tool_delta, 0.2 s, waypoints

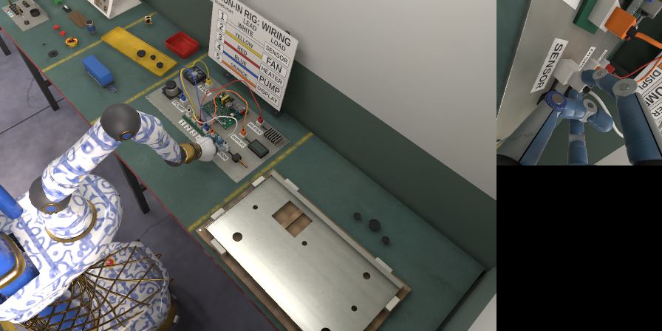R -98 1254 932, 59 56 58, 40 -83 40, 23, tips 0 28 102, 14 3 147, -15 2 147. Base. Camera 2118, 0 83 56, 100 0 0

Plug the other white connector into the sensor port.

R500498503502500500485t500500499i483495492m517496492 B500500500
